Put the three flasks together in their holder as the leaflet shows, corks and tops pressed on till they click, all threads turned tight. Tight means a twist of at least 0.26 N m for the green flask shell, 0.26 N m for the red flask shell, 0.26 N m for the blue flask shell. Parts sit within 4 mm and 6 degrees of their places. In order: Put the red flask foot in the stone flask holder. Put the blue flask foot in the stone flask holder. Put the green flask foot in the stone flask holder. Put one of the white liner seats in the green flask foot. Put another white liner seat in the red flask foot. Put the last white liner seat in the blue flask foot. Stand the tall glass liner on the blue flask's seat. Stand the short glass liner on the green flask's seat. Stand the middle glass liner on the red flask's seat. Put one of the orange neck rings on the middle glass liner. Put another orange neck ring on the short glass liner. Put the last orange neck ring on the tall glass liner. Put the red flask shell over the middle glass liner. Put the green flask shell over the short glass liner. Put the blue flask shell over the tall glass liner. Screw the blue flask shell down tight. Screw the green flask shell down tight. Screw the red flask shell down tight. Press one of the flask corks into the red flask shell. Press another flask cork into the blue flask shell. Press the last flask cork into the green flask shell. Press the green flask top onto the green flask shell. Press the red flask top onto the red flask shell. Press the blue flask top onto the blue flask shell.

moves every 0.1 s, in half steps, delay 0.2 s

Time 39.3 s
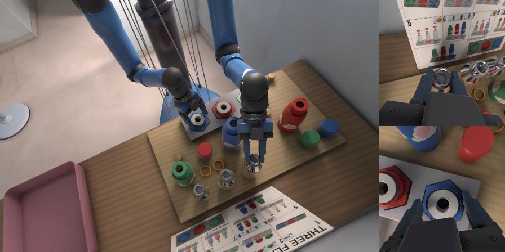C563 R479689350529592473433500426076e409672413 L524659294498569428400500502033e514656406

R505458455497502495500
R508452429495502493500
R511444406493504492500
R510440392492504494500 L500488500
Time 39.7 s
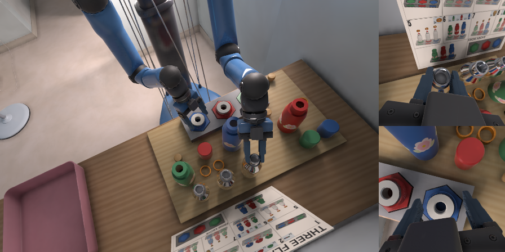C563 R479683347531591472432500426076e413672409 L524659294498569428400500502033e514656406

R508442385492504494500 L500470500
R506448384491504492500 L497448503497500500500
R502456380491504492500 L493428512493500499500
R497466379492506491500 L480412525487500500500
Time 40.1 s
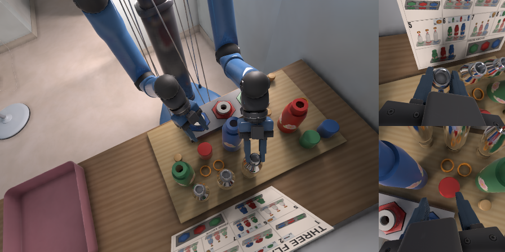C563 R482670323535588467430500428051e423668393 L524656294498570428400500502033e514655405

R494478377492506491500 L463400539479498501500
R490490382491506492500 L444400553476498501500
R487500392492504494500 L427410562479500501500
R487508415492504494500 L416428569482500501500
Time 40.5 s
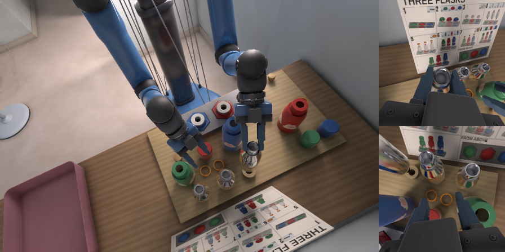C563 R481662296539583461428501431051e428660376 L520638299499562422400500502033e513655404

R488510442494504495500 L408452575487500500500
R494506469 L405476585
R499502489496502499500 L407498592503500500500
L416522597510500500500
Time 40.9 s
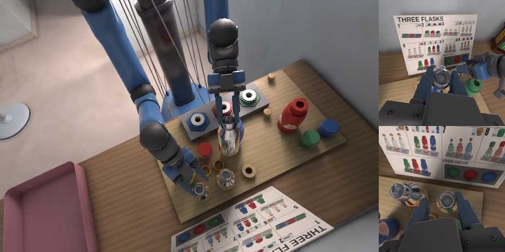C563 R479663276541580456426501433051e427655367 L502623314499552414400500501033e504658409

R500500503500500500500 L425544602517500501500
L441560599523500500500
L457570589524500499500
R502500501 L473566565521500499500
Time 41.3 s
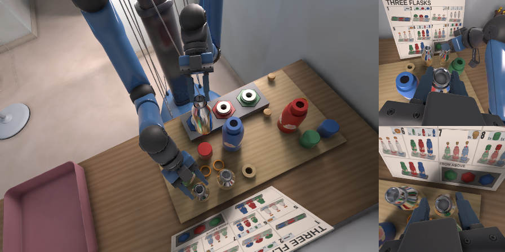C563 R478664275541579454425500433051e427655366 L486625332499555417400500501033e495663420

L486554540516500500500
L495534519
L498514506503500500500
hold
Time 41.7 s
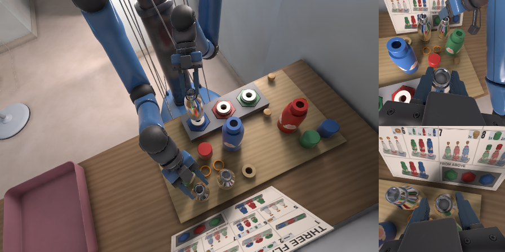C563 R479664275541579454426500433051e427655366 L477640349499569427400500501033e494667431

hold
hold
R500510500 L502510501
R502522501 L503520503
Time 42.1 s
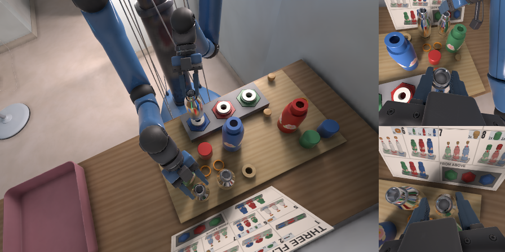C563 R479664275541579454426500433051e427655366 L477642350499570428400500501033e495668432

R500528503 L502526504
R499530502 L499528502
R499524502 L499524502
R500516500 L500518500
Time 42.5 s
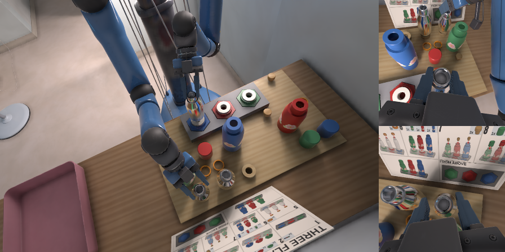C563 R479668275541579455426500433051e426656368 L477646350499570428400500501033e496669436

R500508500 L500514500
L500508500
hold
hold
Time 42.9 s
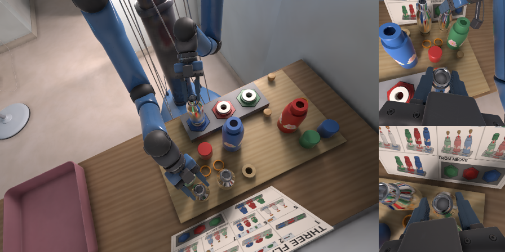C563 R479672275541579454426500433051e426657369 L477650350499570428400500501033e498670440

R500500500500500500478 L500502500500500500518
hold
hold
L500500500
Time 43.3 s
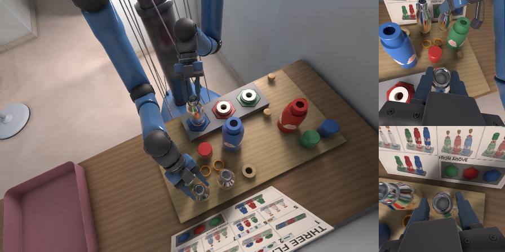C563 R479672275541579454426500433051e426657369 L477651350499569428400500501033e498670441

hold
hold
R500496500 L500496500
R500480500 L500482500
R499458502 L502466501
